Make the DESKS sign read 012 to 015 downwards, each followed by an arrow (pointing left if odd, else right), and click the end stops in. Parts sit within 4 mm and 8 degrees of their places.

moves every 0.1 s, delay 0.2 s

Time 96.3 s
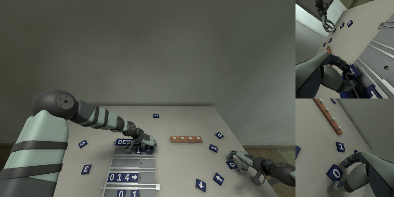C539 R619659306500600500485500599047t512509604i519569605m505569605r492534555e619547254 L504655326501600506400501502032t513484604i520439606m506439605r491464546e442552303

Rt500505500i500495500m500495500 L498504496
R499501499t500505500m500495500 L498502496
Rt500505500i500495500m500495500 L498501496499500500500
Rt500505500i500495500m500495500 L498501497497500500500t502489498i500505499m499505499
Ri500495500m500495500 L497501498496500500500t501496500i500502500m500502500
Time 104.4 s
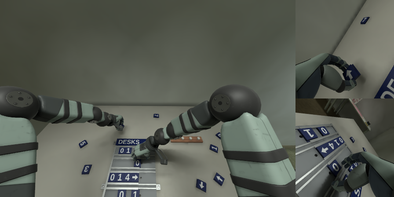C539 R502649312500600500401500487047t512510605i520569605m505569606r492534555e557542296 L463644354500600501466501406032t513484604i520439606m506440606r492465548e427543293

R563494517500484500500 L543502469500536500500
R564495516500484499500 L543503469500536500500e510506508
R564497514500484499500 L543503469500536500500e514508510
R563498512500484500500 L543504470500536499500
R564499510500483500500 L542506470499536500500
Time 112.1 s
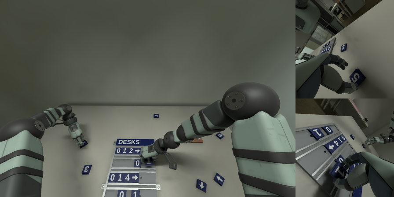C539 R505651308500600500400500499032t513516604i520561605m506561605r492536547e560541295 L400651335500600499433501574048t512491605i520431605m506431605r492467556e411572296

hold
hold
R502500499 L503498499
hold
R502500499
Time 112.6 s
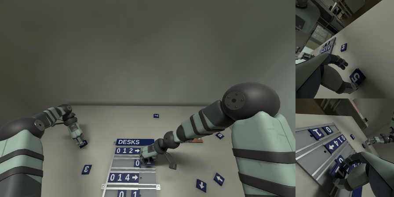C539 R506651308500600500400500499032t513516604i520561605m506561605r492536547e560541295 L400651335500600499433501574048t512491605i520431605m506431605r492467556e411572296

hold
hold
R500505500503500500500 L502507499501499500500
R500511500506501500500 L502515500501498500500
R500514499507501499500 L502518500
R500513499506500500500 L502517500500499500500
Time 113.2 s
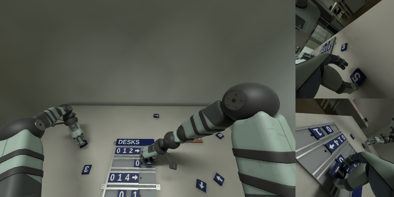C539 R505652308500600503400500499032t513516604i520561605m506561605r492536547e559542296 L401653336500600500432500573048t512491605i520431605m506431605r492467556e411574297

R501510498 L502513499
R501508498501500500500 L501508498t500499500i500502500m500502500
R501504498 L501503498t500495500i500505500m500505500
R500502495 Lm500505500
R499501495498500500500 Li500505500m500505500
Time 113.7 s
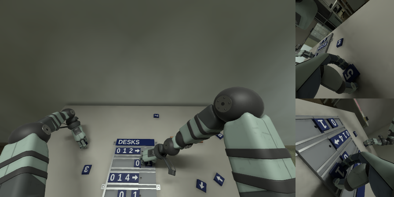C539 R505658308500600510400500500032t513516604i520561605m506561605r492536547e557546298 L401661336500600500431500572046t512491605i520432605m506432605r492467556e411580297

R499501496497500500500t502511498i499494499m500495499r500501500 Lt500496500i500505500m500505500
R499501498495500500500t501504500i500498500m500498500r500501500 Lt500495500i500505500m500505500
R498500498494500500500t501500500i500501500m500501500r500499500 Li500505500m500505500
R497499499495499500500r500499500 L501499498t501500500i500505500m500505500
R495499500496499500500t501500500i500502500m500501500 L501498498t500495499i500501500m500502499
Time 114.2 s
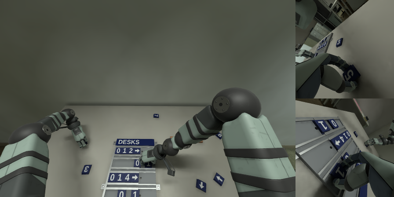C539 R504658307500600505400500500033t512515605i520560605m506561605r492536547e557547298 L401661336500600500431500572035t512487605i520440605m506440605r492467556e411580297

R491498500m500501500 L501493498t501489498i500502499m500503498r500499498
R487498500t500497500i500503500m500503500 L503488498t501483497i499504499m500505498r500500497
R484498499t500494500i500507500m500507500r500499502 L509483498500498500500i499506498
R481498499t500495500i500506500m500506500r500499504 L519480497500497500500t501485497i499508498m499508498r500500498
R480499499t500498500r500499505 L534478495500495500500r500500498
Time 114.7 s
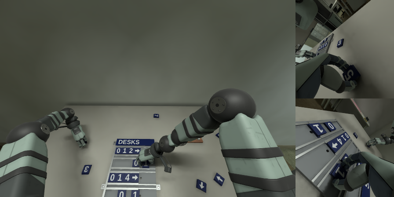C539 R500658307500600500400500499039t513513605i520564605m506564605r492535547e554547298 L401658336500600500431500572033t513485604i520440605m506440605r492466553e411575297

R480500499r500499505 L548477492500492501500r500500498
R485499499r500500504 L555479491500490501500r500500498
R490498499 L558483491500490500500
R495494499r500500502 L558489491500490499500r500500498
R500489499 L557492492500490500500
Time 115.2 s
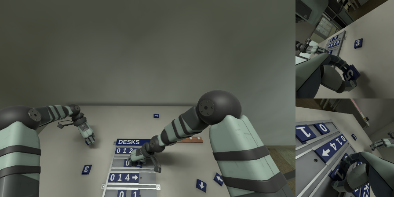C539 R490658307500600500400500499047t513509605i520569605m506569605r492534554e547548298 L423647333500600500422500562032t513485604i520440605m505441605r492466550e418554295

R509485501500502500500 L558494492500490500500
R520482503500504500500 L559495492500490500500t500485498r500499499
R538481506500507500500 L559496492500490500500
R552482510500509500500 L558497492500490500500
R560486511500511501500 L558498492500490499500t501485497r500499499e513497503
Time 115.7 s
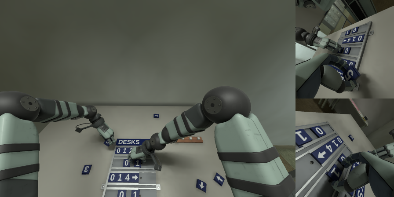C539 R494651308500600500400500503047t513509605i520569605m506569605r492534556e554541295 L454644330500600500411500546032t512485604i520441605m505441605r492466548e427545295

R563491511500512501500 L558498492500490499500e514499505
R564494512500512500500 L557499492500490500500e519500506
R563495512500511500500 L557500492500490500500e523502507
R563496512500511500500 L557502492500490500500e525504508
R563497512500512499500 L557502492501490500500
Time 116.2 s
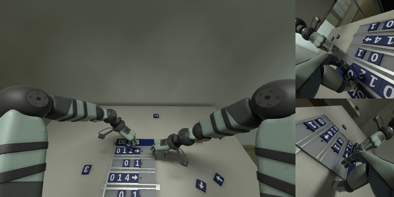C539 R527645315500600500403500524047t513509605i520569605m506569605r492534556e578536287 L484643327500600500404500529032t512485605i520441605m505441605r492465547e436544297

R563498512500512499500 L557503492501490500500
R563499512500512500500 L556503492500490499500
R563500512500512500500 L555504492500490499500
R562501512500511499500 L550505493500491500500
R562502512500511499500 L538505494501494500500
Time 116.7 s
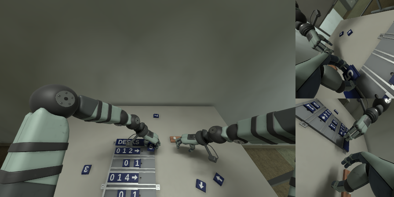C539 R560645322499600500411500545047t513509605i520569605m506569605r492534556e597537278 L515645323500600499401500511032t512485605i520441605m505441605r492465547e453547301

R562502513500512500500 L523504496501496499500
R562503513500512500500 L510502498
R561504512500512499500
R559506511500511499500
R555506510500510499500
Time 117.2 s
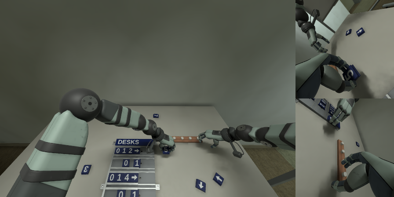C539 R594646330499600500422500563047t513509605i520569605m506569605r492534556e608545272 L529647322500600500400500502032t512485605i520441605m505441605r492465547e461549301

R542506507500508500500
R526504505501506500500
R511502502
hold
hold
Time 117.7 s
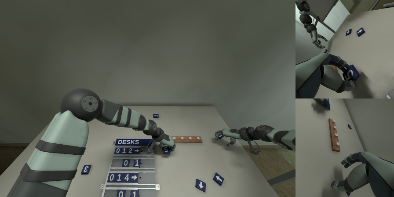C539 R616650334500600500433500574047t513509605i520569605m506569605r492534556e614554270 L529648322500600500400500502032t512485605i520441605m505441605r492465547e460549301

R499498499
hold
hold
R498499499 L498500499
R497498499
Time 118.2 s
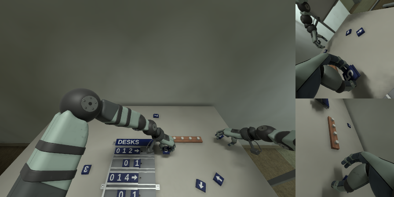C539 R617650334500600500433500574047t513509605i520569605m506569605r492534556e615554270 L529647322500600500400500502032t512485605i520441605m505441605r492465547e460549301

hold
hold
L499499499
hold
B497501500
B488506500
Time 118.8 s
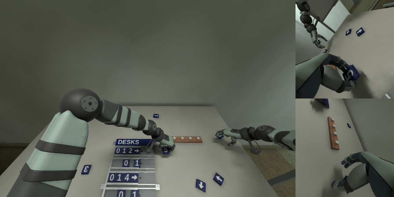C539 R616650334500600500433500574047t513509605i520569605m506569605r492534556e615553270 L529648322500600500400500502032t512485605i520441605m505441605r492465547e460549301

B476512501
B464519501
B454524502
B448527502
L499499499500499500500 B446527502
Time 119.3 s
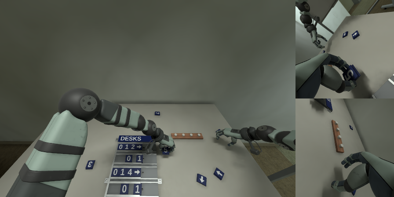C539 R616650333500600500433500574047t513509605i520569605m506569605r492534556e612552266 L528648321500600500400500502032t512485605i520441605m505441605r492465547e457548297

B448527502
L501501501 B452525502
B459521501
B468516501
B481510501
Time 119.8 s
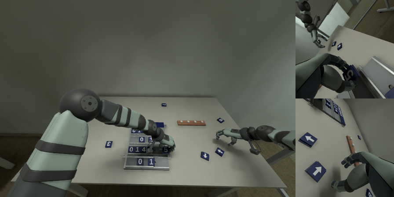C539 R617650334500600500433500574047t513509605i520569605m506569605r492534556e614554269 L529648322500600500400500501032t512485605i520441605m505441605r492465547e460549300

hold
hold
hold
hold
hold
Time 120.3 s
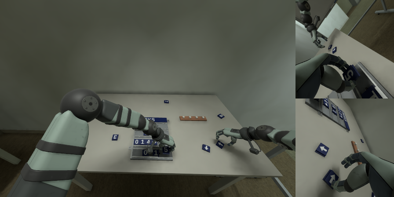C539 R617650334500600500433500574047t513509605i520569605m506569605r492534556e615554270 L529648322500600500400500501032t512485605i520441605m505441605r492465547e461549301

hold
hold
hold
hold
hold
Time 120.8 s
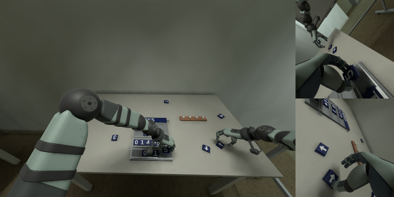C539 R617650334500600500433500574047t513509605i520569605m506569605r492534556e615553271 L529647322500600500400500502032t512485605i520441605m505441605r492465547e461549302

R502508500 L501507499503500500500
R504518501500499500500 L503516499506500500500
R504525501 L503521499507501500500
R503524501 L502520500506501499500
R500516500 L500514499
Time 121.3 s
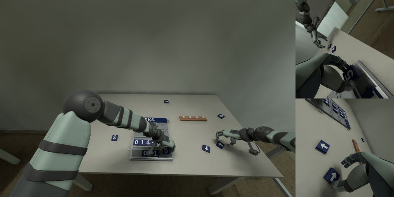C539 R618655335500600500432500573047t513509605i520569605m506569605r492534556e616560273 L530652322500600505400500502032t512485605i520441605m505441605r492465547e464552302

R498508499t500502500i500498500m500498500 L499508498
R498502499t500505500i500495500m500495500 L498504497
R499500499t500505500 L498502495
Rt500505500i500495500m500495500 L498502495499500501500
Rt500505500i500495500m500495500 L497502496497500501500t500489498i499505499m500506498r500499500
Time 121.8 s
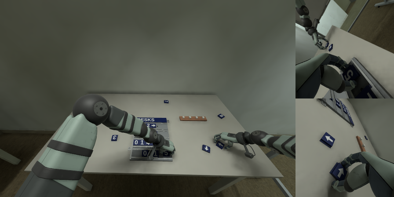C539 R618662335500600500432500573042t513512605i520566605m506566605r492534556e616564274 L530658322501600510400501502032t512485604i520441605m505441605r492465547e465555303

Ri500495500m500495500 L496502498495500500500t500496500i500502500m500502500r500499500
Rt500505500i500495500m500495500 L495501499494500500500t501500500i500499500m500499500r500501500
Rt500502500i500499500m500499500 L495500500495500501500t501500500r500501500
R499498499t500508499i499498499m500498499r500500499 L494500501496500500500t500501500i500499500m500499500
R499494498t500514498i499496499m499496499r500500497 L489499501t500501500i500499500
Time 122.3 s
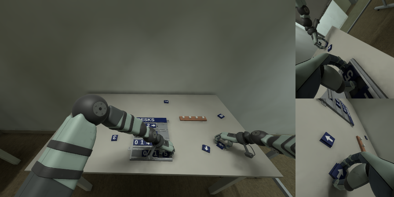C539 R618661335500600500432500573034t513513605i520560606m506560606r492534556e616564274 L529658321501600503400501502035t511487604i519439605m505439606r492464547e463556304

R497488498t501516497i499493499m499494498 L483498502t500503500i500497500m500497500
R490483497501497500500t501514497r500500497 L479498501t500506500i500493500m500491500r500501502
R480480496501494500500t501515497i499491498m500491497r500500498 L479499500500500500500t501504500r500501504
R463478493500491500500r500500498 L478499500t501501500i500495500m500495500r500501506
R448477491500487500500r500500498 L478499500
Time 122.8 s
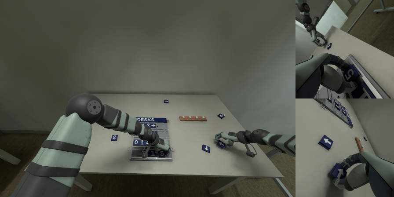C539 R616657335500600501430499571032t513516605i520561606m505560605r492534552e615558273 L522658322501600500400501502045t512491605i519434605m505433606r492465548e457555304

R440477489500484499500 L482499499r500500504
R437481489500484499500m500492498r500500498 L488499499
R436487489500483500500e476481511 L494494499
R436494488499483501500e477488513 L497489500500499500500
R437498489500483500500r500501499 L496484501500495500500
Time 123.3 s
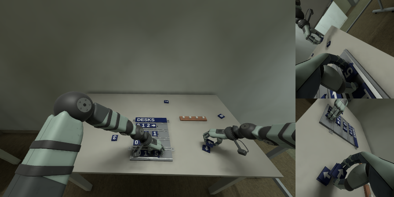C539 R587646330500600501414500551032t513515605i520560605m505560605r492534549e603542277 L514657322501600500400501502048t513491605i520431605m505430606r492466555e452553304

R436501489500483500500 L491483502500489500500
R435503488500483500500 L484485505500479500500
R436505488500484500500r500501499 L478488507500470500500
R438507489500484500500 L474491509500465500500e482488492
R444508490500485501500 L473493509500464501500e486489492
